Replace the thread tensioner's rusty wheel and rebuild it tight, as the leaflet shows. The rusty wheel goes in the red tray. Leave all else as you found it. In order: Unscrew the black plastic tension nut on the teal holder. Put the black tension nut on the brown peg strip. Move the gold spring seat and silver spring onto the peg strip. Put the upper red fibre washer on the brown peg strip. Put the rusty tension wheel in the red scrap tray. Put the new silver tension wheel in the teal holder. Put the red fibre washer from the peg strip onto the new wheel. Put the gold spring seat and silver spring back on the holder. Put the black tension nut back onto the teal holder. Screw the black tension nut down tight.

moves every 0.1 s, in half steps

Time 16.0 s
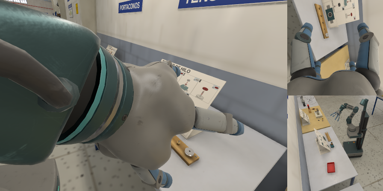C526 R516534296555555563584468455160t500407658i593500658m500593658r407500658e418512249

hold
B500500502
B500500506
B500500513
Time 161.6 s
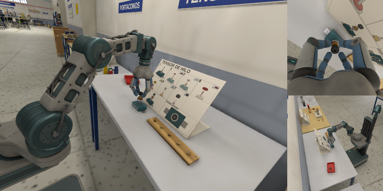C526 R506579418500600499553499416039t500471657i529500658m500529658r472500657e461521363

hold
hold
hold
Rt500505500i494500500m500495500r505500500
hold
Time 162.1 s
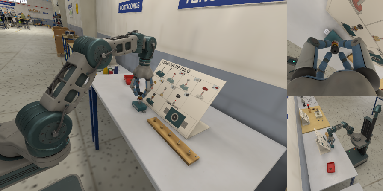C526 R506579418500600499553500415037t500472657i528500658m500528658r472500657e461521363

Rt500505500i494500500m500494500r505500500
Ri498500500m500497500
R500500500500504500500t500506498i490500496m500490496r510500496
R500500500500512500500t500513494i480500490m500481490r520500490
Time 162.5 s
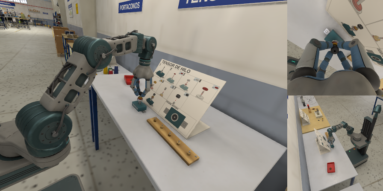C526 R506579418500600499552500415025t500478657i521500657m500522657r477500657e461521363

R500500500502532499500t500509496i485500493m500486493r515500493
R500498500502556499500i488500494
R500498500500576500500i488500494m500487494r515500493
R500498500500586500500t500509496i485500493m500485493r516500492
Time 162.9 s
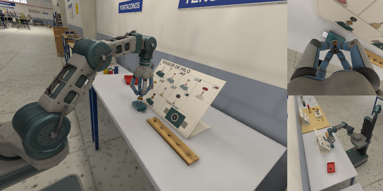C526 R506579418500600500517500402021t500480656i519500656m500520656r479500657e461523365

R500500500499590498500t500510495i484500492m500483492r519500491e494492511
R498500501499588498500t500511494i483500491m500483491r521500489
R498500501498568501500t500509496i487500493m500486493r517500492
R500500500500546500500t500509496i485500492m500483492r518500491
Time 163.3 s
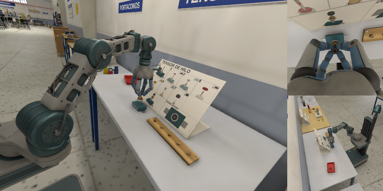C526 R507578418500600500460500409021t500480656i519500656m500520656r479500657e460523367

R500500500500534500500t500510495i482500490m500481490r520500489
R498500501499532498500i483500491r522500488
R499502503498532501500
R499500503498528501500m499481490
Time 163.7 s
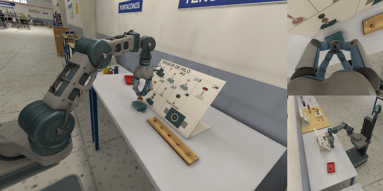C526 R506579418500600500439500421021t500480656i519500656m500520656r479500656e460522369

R501500502500518500500t500511495i482500490m499481489
hold
R500500500i481500490m499480489
hold
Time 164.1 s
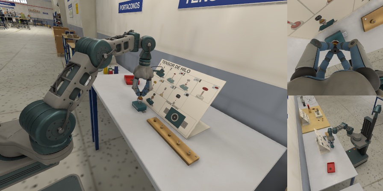C526 R506579418500600500433500426021t500481656i519500656m500520656r480500656e460522369

Rt500508496i485500492m499485492r516500492
Rt500503499i495500498m500495498r505500498
R500500500500502500500t500499500i501500500m500501500r499500500
Rt500497500i503500500m500503500r497500500
Rt500495500i505500500m500505500r495500500
Rt500492501i508500500m500507500r493500500
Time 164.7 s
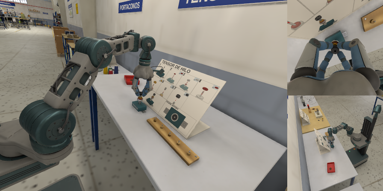C526 R506579418500600500433500426027t500477656i522500656m500524657r476500657e460522369

hold
Rt500496501i505500501m500504501
hold
hold
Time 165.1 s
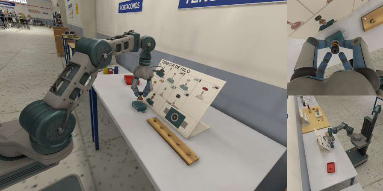C526 R506579418500600500432500426040t500471657i529500657m500530657r471500657e460522369

R500488500t500487500i513500500m500513500r487500500
R500474500t500475500i525500500m500524500r475500500
R498450501502500495500t500466500i534500500m500534500r466500500
R495430498506500489500t500464500i537500500m500537500r462500500
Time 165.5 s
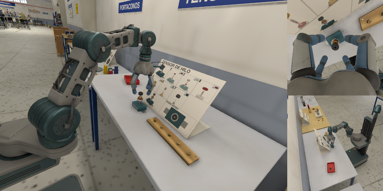C526 R507573418501600501432501426086t500447658i551500658m500551658r449500658e458517369

R488426492515500476500t500464500i539500500m500539500r461500500e454454446
R483432488522500466500t500476500i527500500m500527500r473500500
R480438480528500459500t500487500i519500499m500519499r482500499
R477448484532500455500t500493500
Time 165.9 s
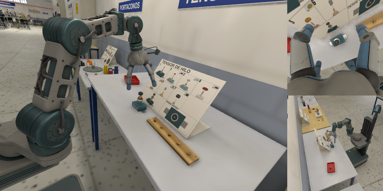C526 R504558416524596515436527428160t500410658i590500658m500590658r411500658e448510353

R476456487532500455500i504500499m500504499e426476380
R476460487529500458500
R484472494523498468500
R489482494515498480500
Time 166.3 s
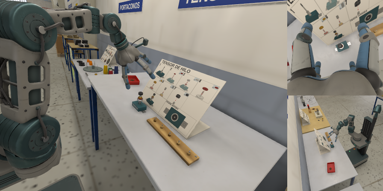C526 R500549414552578534450560438160t500406658i594500657m500593658r407500657e434506332

R494490496508500490500
hold
hold
R502500499
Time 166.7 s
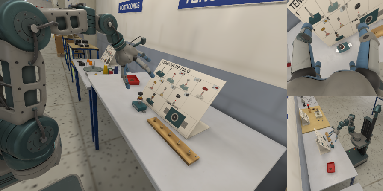C526 R500548414554576536452563439160t500406658i594500657m500594658r407500657e432506329

hold
hold
hold
hold
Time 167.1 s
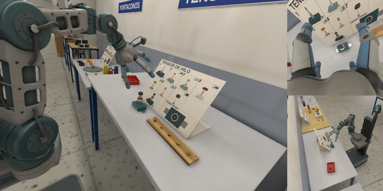C526 R500548414554576536452563439160t500406658i594500657m500594658r407500657e432506329

hold
hold
hold
hold
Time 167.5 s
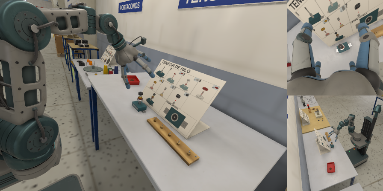C526 R500548414554576536452563439160t500406658i594500657m500594658r407500657e432506329

done
